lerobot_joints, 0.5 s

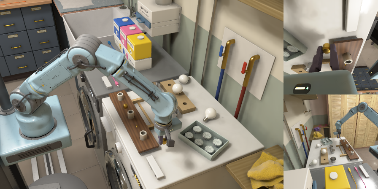R joints 44 44 9 88 -24 57 -139, 511 -357 69, 0 0 -100, -100 -4 0, 19. Torso joints 522. Base. Camera 134 -1005 883, 32 72 -61, 91 -41 0
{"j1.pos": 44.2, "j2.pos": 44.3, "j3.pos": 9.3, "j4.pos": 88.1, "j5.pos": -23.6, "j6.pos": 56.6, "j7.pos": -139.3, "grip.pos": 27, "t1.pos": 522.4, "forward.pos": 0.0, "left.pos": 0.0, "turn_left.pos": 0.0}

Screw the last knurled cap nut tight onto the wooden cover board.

{"j1.pos": 44.9, "j2.pos": 34.2, "j3.pos": 18.2, "j4.pos": 107.6, "j5.pos": -28.2, "j6.pos": 47.8, "j7.pos": -154.5, "grip.pos": 14, "t1.pos": 522.4, "forward.pos": 0.0, "left.pos": 0.2, "turn_left.pos": 0.0}
